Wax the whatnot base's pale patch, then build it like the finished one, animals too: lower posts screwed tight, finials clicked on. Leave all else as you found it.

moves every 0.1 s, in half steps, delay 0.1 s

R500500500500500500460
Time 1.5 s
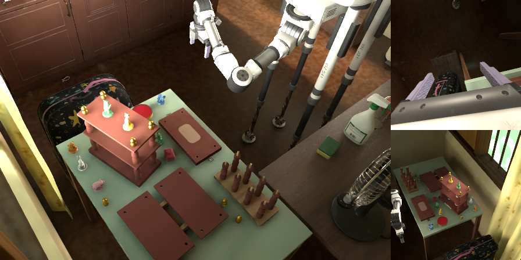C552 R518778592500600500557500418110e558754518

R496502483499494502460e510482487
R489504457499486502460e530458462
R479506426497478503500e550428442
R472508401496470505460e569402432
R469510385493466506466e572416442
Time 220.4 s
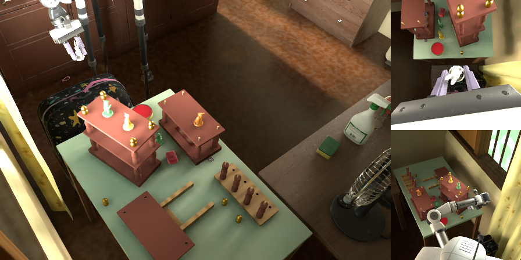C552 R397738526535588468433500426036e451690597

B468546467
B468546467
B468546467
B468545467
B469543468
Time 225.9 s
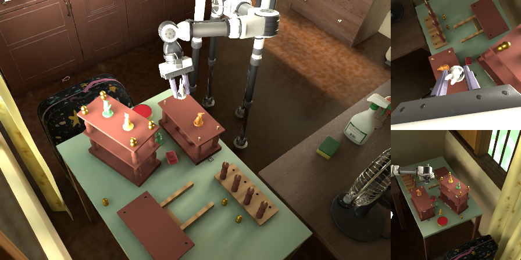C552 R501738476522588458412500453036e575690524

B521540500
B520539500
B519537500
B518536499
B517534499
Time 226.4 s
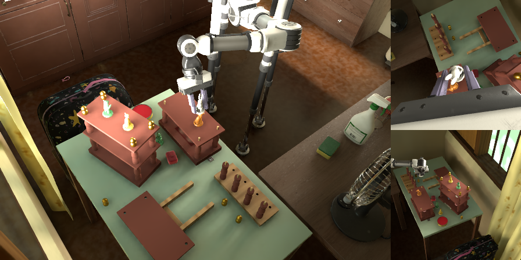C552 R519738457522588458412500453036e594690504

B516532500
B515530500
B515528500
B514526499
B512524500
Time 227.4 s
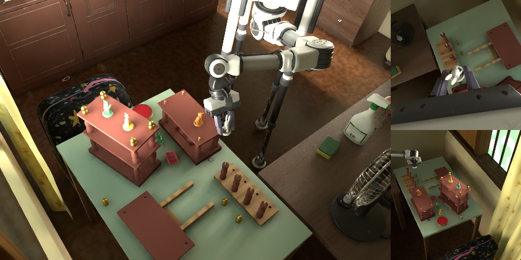C552 R539738436522588458412500453036e613690485

B504509500
B503507500
hold
hold
hold
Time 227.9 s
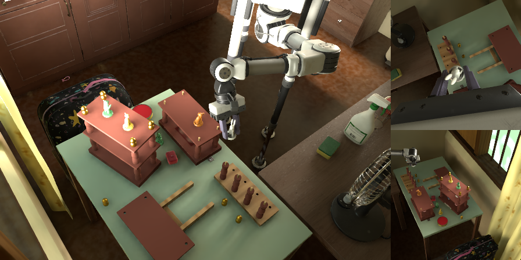C552 R542738433522588458412500453036e617690481

hold
hold
R496474509500488500500
R489450524500474500500
R473448554500454500500
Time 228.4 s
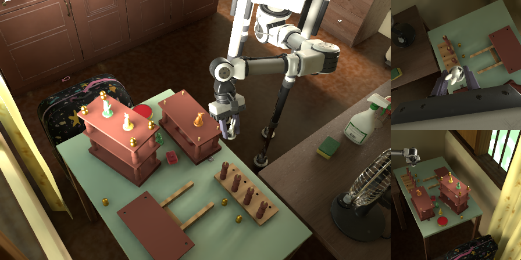C552 R542737434523588459413500450036e616689481

R459462578501436498500e420468495
R449480594501428498500e410472495
R446492601501424498500e411470502
R444500605500424500500e417464511
R443500604502424501500e423464515
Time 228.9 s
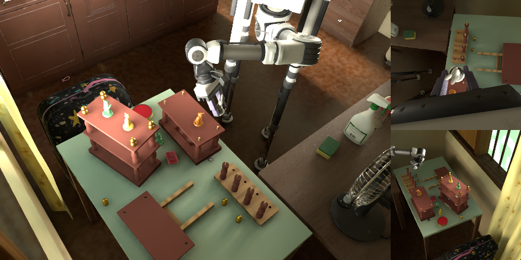C552 R531728454542588478453500412036e596681481

R441502604502426501500e432476515
R441506602502426501500e441490509
R444516594500424500500e455498506
R450528584500424500500e469520492
R457546571502424501500e486540480
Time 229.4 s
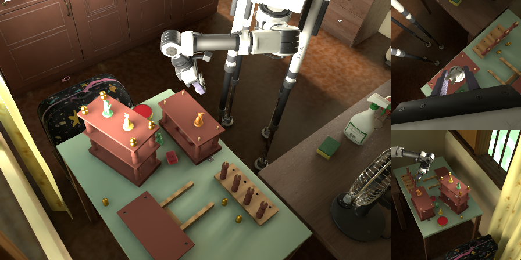C552 R516730481547588509520500402036e579676484

R462562558502424501500e500554472
R469580546500424500500e514562469
R475594537500426500500e525556473
R478604528501426503500e536562473
R481610523499424502500e542572474
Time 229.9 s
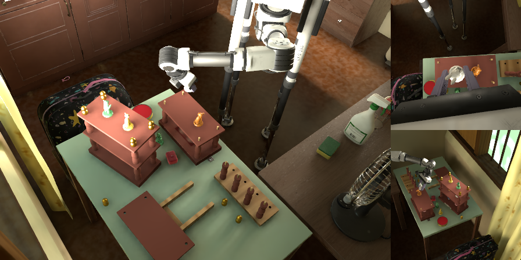C552 R506747496531588536577499437036e579688478

R482614519499424502500e545564479
R483610517500432500500e537548487
R487584510499454502500e524532492
R494556504499478502500e510524495
R498534499e503516497
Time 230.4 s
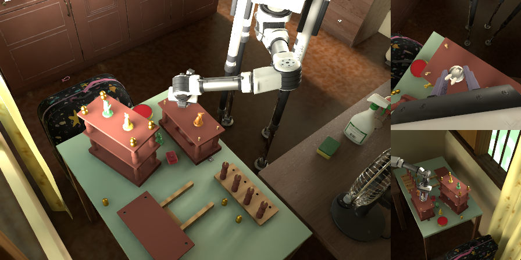C552 R502775502504588547600500492036e588703473

R501524498e501510498
R501512498
hold
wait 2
R501500498500500500519
hold
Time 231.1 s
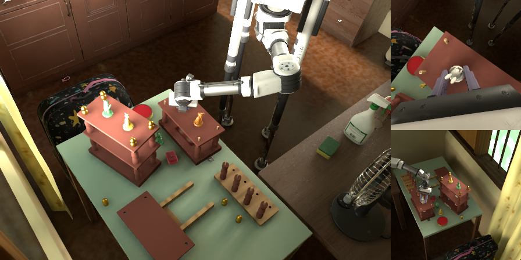C552 R502780502502588547600500494036e588705473

hold
hold
hold
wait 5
R499500502
hold
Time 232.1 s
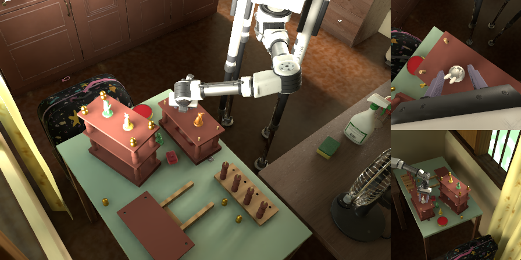C552 R502780502502588547600500494055e588705473

hold
hold
R499476487
R498446471
R500416457e508462507
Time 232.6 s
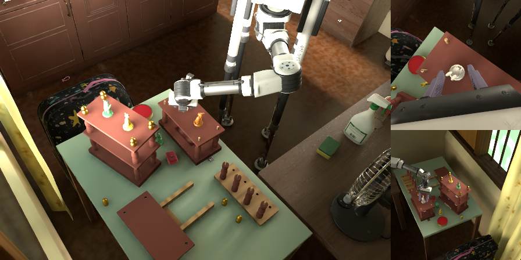C552 R501775499502588547600500495055e589703473

R502400451500500500487e506452511
R511394449496502500500e515454512
R527404446491504501500e527476508
R551442430485504501500e545492505
R571482410483504500500e557494507
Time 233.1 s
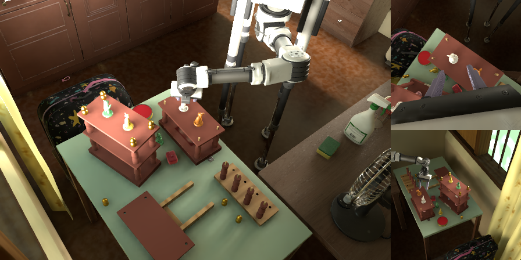C552 R505752486502590543600501493045e592695475

R581500401482504502500e560488510
R582504399480504501500
R579502400480504501500
R579504400480506501500e549498512
R579518402480506501500e547500512
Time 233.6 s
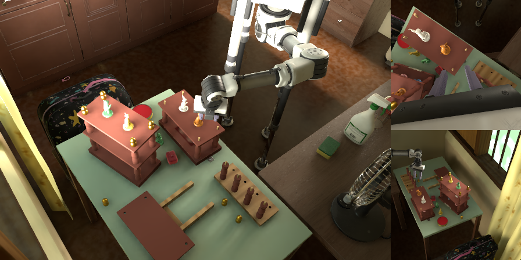C552 R526751460502596527599501489042e608693478

R573536406478506502500e545508511
R557568424478506502500e541526505
R541596443478504502500e534538500
R526614461480504503500e527544497
R517616472481504504500e520546497
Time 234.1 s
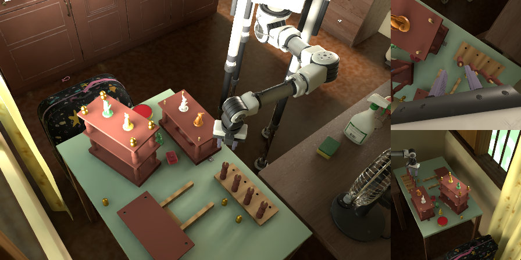C552 R542771438501600506599500484042e620701479

R508594486487504501500
R502566494
R500534500497500501500
hold
hold
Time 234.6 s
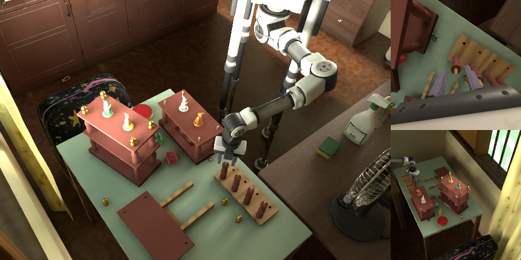C552 R543787437500600500598500482042e622708479

hold
R499510497
R499522497
R499536497
R500544500e495516496
